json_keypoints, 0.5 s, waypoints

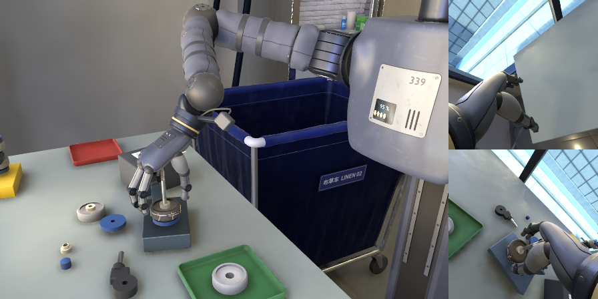R 525 -191 83, 0 0 -100, 100 2 0, 71, tips 15 4 125, 24 90 125, 6 90 126, -10 40 66, -22 39 60. L 466 363 229, 0 0 -100, -100 0 0, 96, tips 15 12 123, 21 -106 124, 4 -106 125, -13 -107 122, -28 -104 102. Base. Camera 764 430 465, -48 -79 -39, -85 52 -1
{"right": {"points": [525.6, -190.6, 203.1, 479.5, -191.6, 83.2, 570.9, -190.1, 82.9], "thumb": [14.7, 3.6, 124.6], "index": [23.7, 89.9, 125.2], "middle": [6.0, 90.0, 125.5], "ring": [-10.0, 40.1, 66.0], "little": [-21.5, 38.6, 60.0]}, "left": {"points": [466.3, 362.8, 349.0, 408.3, 362.7, 229.0, 524.3, 362.8, 229.0], "thumb": [15.0, 12.0, 123.1], "index": [21.1, -105.7, 124.2], "middle": [4.0, -106.2, 125.3], "ring": [-12.6, -106.9, 121.5], "little": [-28.2, -104.4, 102.2]}, "base": [0.0, 0.0, 0.000]}

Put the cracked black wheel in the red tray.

{"right": {"points": [524.9, -190.4, 193.1, 480.6, -191.7, 73.0, 569.8, -190.0, 73.2], "thumb": [14.7, 5.6, 124.7], "index": [23.6, 86.9, 125.2], "middle": [6.0, 87.4, 125.5], "ring": [-10.1, 40.1, 65.7], "little": [-21.3, 38.6, 60.0]}, "left": {"points": [466.0, 362.8, 348.8, 407.9, 362.8, 228.8, 523.9, 362.9, 228.7]}}
